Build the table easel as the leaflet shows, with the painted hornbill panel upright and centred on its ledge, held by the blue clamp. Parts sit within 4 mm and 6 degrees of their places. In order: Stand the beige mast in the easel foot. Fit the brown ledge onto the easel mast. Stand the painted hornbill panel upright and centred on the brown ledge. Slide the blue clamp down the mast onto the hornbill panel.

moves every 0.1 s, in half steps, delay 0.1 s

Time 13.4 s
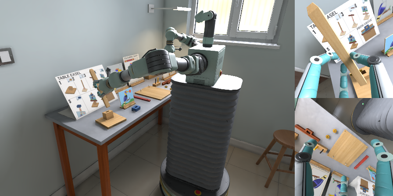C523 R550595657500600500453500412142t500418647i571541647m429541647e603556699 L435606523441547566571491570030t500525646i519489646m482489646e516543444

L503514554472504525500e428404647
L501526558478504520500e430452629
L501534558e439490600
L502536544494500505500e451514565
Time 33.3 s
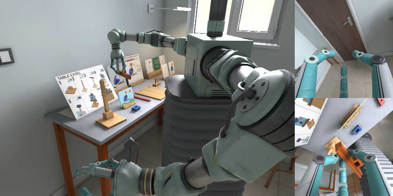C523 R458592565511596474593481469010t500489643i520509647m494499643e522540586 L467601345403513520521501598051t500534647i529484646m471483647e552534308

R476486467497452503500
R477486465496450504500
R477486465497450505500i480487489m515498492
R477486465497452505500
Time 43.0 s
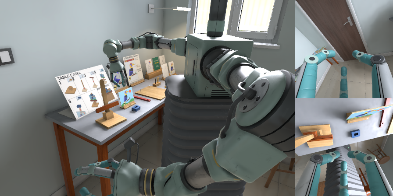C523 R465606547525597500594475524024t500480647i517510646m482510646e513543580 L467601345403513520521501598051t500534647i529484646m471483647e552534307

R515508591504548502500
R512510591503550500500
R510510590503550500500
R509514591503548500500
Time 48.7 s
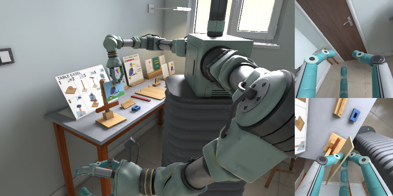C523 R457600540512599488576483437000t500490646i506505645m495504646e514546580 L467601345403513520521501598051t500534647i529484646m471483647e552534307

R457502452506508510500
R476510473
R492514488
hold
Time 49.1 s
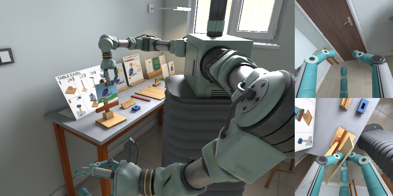C523 R449600532506599492574490433000t500490646i506505645m495504646e506546574 L467601345403513520521501598051t500534647i529484646m471483647e552534307

hold
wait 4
R503498503
hold
hold
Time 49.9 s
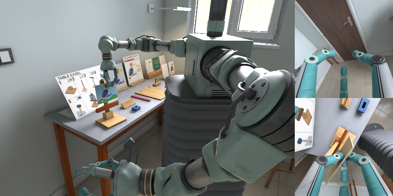C523 R449602532506599492574490433000t500490646i506505645m495504646e506547574 L467601345403513520521501598051t500534647i529484646m471483647e552534307

hold
R494512511500498503500
R485526519501498504500
R483528523500498503500
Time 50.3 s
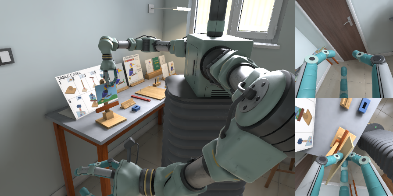C523 R449603533505600492574490434000t500490646i506505645m495504646e506547574 L467601345403513520521501598051t500534647i529484646m471483647e552534307

R485522519497498500500
R489514512
R494512508495500497500
R497512505
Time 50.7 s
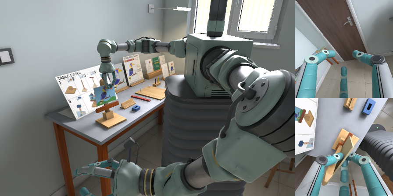C523 R446607536506599490575490435000t500490646i506505645m495504646e506549573 L467601345403513520521501598051t500534647i529484646m471483647e552534307

R498512504496500496500
R500514503496500496500
R501514501
R501510501497500497500
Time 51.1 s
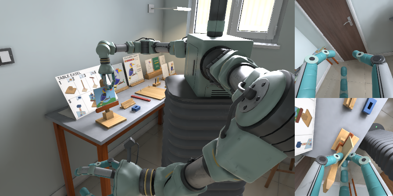C523 R445609536508599488574486435000t500490646i506505645m495505646e505551573 L467601345403513520521501598051t500534647i529484646m471483647e552534307

R501504501
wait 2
Rt500513494i487492491m514490490
Rt500504498i495497497m505497497
Rt500499500i501500500m499500500
Rt500498500i502501500m498501500
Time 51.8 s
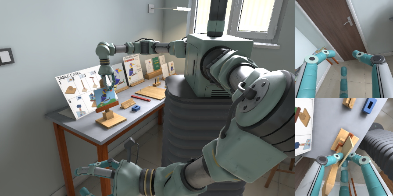C523 R445610536509599487574485435001t500490646i507505645m495505646e505551572 L467601345403513520521501598051t500534647i529484646m471483647e552534307

Rt500497500i503501500m497501500
Rt500496500i503501500m497501500
Rm497501500
Rt500499500i502501500
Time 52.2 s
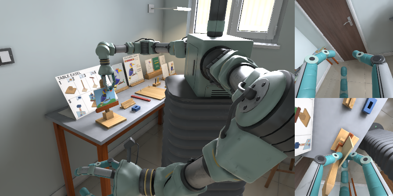C523 R445610536509599487574485435008t500486647i509507645m492507646e504551572 L467601345403513520521501598051t500534647i529484646m471483647e552534307

Rm498500500
Ri501500500
Rt500497500i503501500m494502500
R501490501t500496500i505502501m492503500
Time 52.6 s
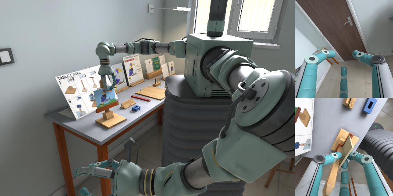C523 R445610536509599487574485435012t500485647i511508645m490508646e505551572 L467601345403513520521501598051t500534647i529484646m471483647e552534307

R501478504t500496500i505502501m493502500
R502462509
R509450516t500496500i505502501m497501501
R529450533503502503500t500488500i511506500m490505500
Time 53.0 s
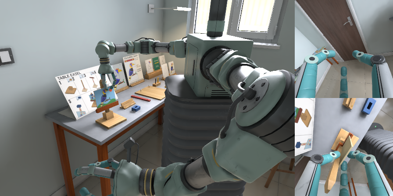C523 R445608537509599487574485435023t500481647i516510646m483510646e505550572 L467601345403513520521501598051t500534647i529484646m471483647e552534307

R555456550504506507500t500481500i517510500m484509500
R577478560508510509500m486508500
R591502560508514509500i509505500
R596536554508516506500
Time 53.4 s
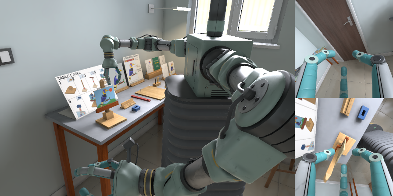C523 R451601543505599489573489433056t500463647i530518647m469518647e513546579 L467601345403513520521501598051t500534647i529484646m471483647e552534307

R594562545508520503500
R590586538507522502500
R583600533506524500500
R579610534506524500500
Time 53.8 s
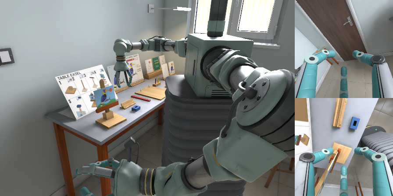C523 R467610552502600494566494425063t500461647i534520646m466519647e528550588 L467601345403513520521501598051t500534647i529484646m471483647e552534307

R574612535507524502500
R569606538507522502500
R563596538507520502500
R551582533506516500500
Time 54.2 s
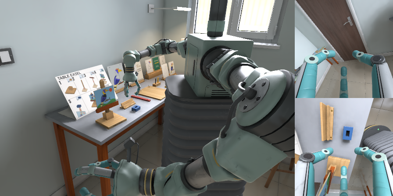C523 R479628558500600498555498416063t500461647i534520646m466519647e539554592 L467601345403513520521501598051t500534647i529484646m471483647e552534307

R537570526
R522550518
R511534509501502501500
R505516503
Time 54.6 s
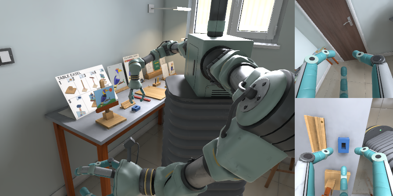C523 R486641563500600500549500413063t500461647i534520646m466519647e543556593 L467601345403513520521501598051t500534647i529484646m471483647e552534307

hold
hold
hold
R501516501
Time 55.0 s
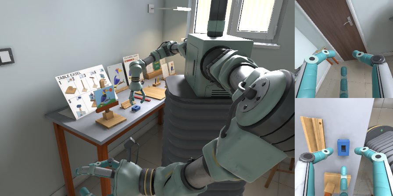C523 R486643563500600500548500412063t500461647i534520646m466519647e544557593 L467601345403513520521501598051t500534647i529484646m471483647e552534307

R500536503499502499500
R499552501
R499556501t500504500i497498500m504498500
R500548500500502500500t500505500i496498500
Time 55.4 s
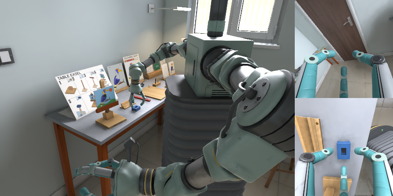C523 R486649563500600500548499412063t500461647i534520646m466519647e542559592 L467601345403513520521501598051t500534647i529484646m471483647e552534307

R501536501t500505500i496498500m504498500
R501522499t500505500i496498500m504498500
R503512500t500505500i496498500m504498500
R503506500t500505500i496497500m504498500
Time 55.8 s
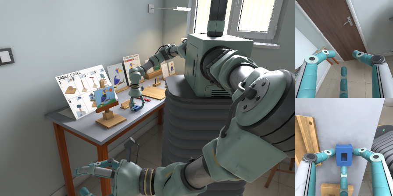C523 R486656563501600500547499412050t500468647i529517646m471517647e541562591 L467601345403513520521501598051t500534647i529484646m471483647e552534307

Rt500505500i496497500m504498500
Rt500499500i501500500m504498500
Rt500499500i501500500m501499500
Rt500505499i495497499m503498499
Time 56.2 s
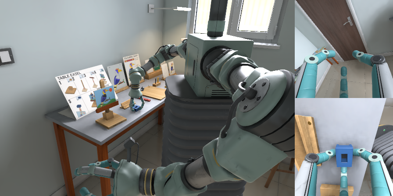C523 R486656563500600500547500412046t500469647i528516647m475515647e540563591 L467601345403513520521501598051t500534647i529484646m471483647e552534307

Rt500508498i491495498m506496498
R500492500
R500484500i493494497m507496497
R497466497
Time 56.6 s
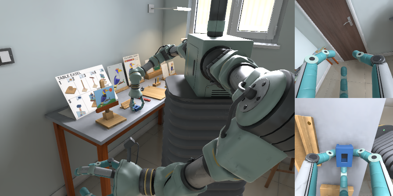C523 R486656563501600500547500412042t500471647i526516647m476514646e540563591 L467601345403513520521501598051t500534647i529484646m471483647e552534307

R492446494m506497498
R484424488497500500500
R473402481496502498500
R463386477492504497500
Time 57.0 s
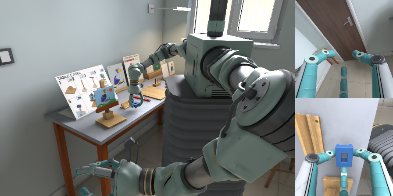C523 R484647562501600499547499412042t500471647i526516646m476514646e541560592 L467601345403513520521501598051t500534647i529484646m471483647e552534307

R456376475492504497500
R453374475490506495500
R450372475490506495500
R446372473490508495500
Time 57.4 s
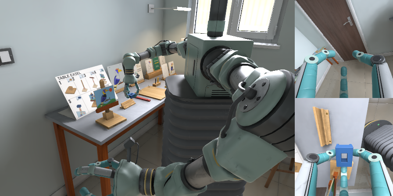C523 R476627558502600495544494410042t500471647i526516646m476514646e538555591 L467601345403513520521501598051t500534647i529484646m471483647e552534307

R445374471493508495500
R441378470496510496500e432464475
R434382468497510494500
R427388463499510493500
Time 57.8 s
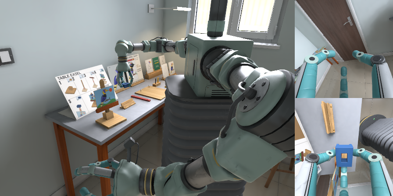C523 R467607553505599490539489409042t500471647i526516646m476514646e530551589 L467601345403513520521501598051t500534647i529484646m471483647e552534307

R419396457500508492500
R412406452500508492500
R405418448500506492500
R403432445499506490500
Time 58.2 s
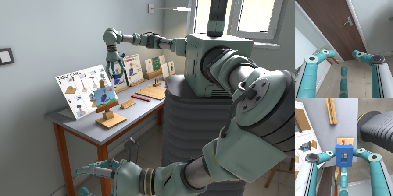C523 R453590546509599490534487407042t500471647i526516646m476514646e514543581 L467601345403513520521501598051t500534647i529484646m471483647e552534307

R404450444498504491500
R417472448
R433494455499500496500
R455508468
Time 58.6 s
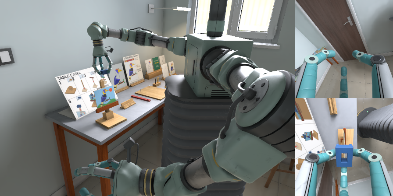C523 R437583537514598488531484406042t500471647i526516646m476514646e498536565 L467601345403513520521501598051t500534647i529484646m471483647e552534307

R477516480
R492516491
hold
hold
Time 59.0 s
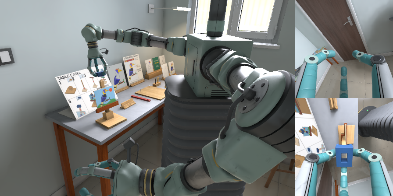C523 R433585533515598488532484406042t500471647i526516646m476514646e492536558 L467601345403513520521501598051t500534647i529484646m471483647e552534307

hold
hold
R507514502499500501500
R510530502497498503500
R511542501
